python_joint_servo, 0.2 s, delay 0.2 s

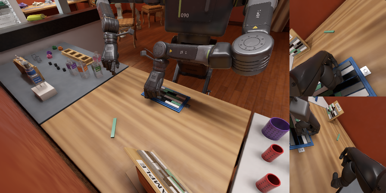R joints 94 94 -118 137 49 -40 35, 319 -309 97, 0 0 -100, 92 39 0, 32, tips 16 15 108, 16 80 109, 7 43 74, -10 40 66, -22 39 59. L joints 72 3 -105 104 39 -85 100, 332 -98 14, -16 4 -99, -97 16 17, 3, tips 17 -33 107, 18 -58 108, 6 -44 64, -10 -42 57, -22 -42 52. Torso joints 299. Base. Camera 809 127 490, -64 -37 -67, -45 89 -6
right.servo_j([1.648, 1.649, -2.061, 2.386, 0.861, -0.697, 0.602])
right.gripper.move(0.032)
right.move_thumb(0.016, 0.015, 0.108)
right.move_index(0.016, 0.080, 0.109)
right.move_middle(0.007, 0.043, 0.074)
right.move_ring(-0.010, 0.040, 0.066)
right.move_little(-0.022, 0.039, 0.059)
left.servo_j([1.258, 0.051, -1.827, 1.817, 0.684, -1.478, 1.737])
left.gripper.move(0.003)
left.move_thumb(0.017, -0.033, 0.107)
left.move_index(0.018, -0.058, 0.108)
left.move_middle(0.006, -0.044, 0.064)
left.move_ring(-0.010, -0.042, 0.057)
left.move_little(-0.022, -0.042, 0.052)
torso.move(0.299)
base.move(0.000, 0.000, 0.000)

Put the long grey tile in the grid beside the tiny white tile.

right.move_index(0.015, 0.080, 0.109)
right.move_little(-0.021, 0.039, 0.059)
left.servo_j([1.250, 0.047, -1.830, 1.806, 0.676, -1.470, 1.737])
left.gripper.move(0.000)
left.move_thumb(0.018, -0.037, 0.105)
left.move_index(0.019, -0.054, 0.106)
left.move_middle(0.006, -0.045, 0.064)
left.move_ring(-0.010, -0.043, 0.057)
left.move_little(-0.021, -0.041, 0.053)
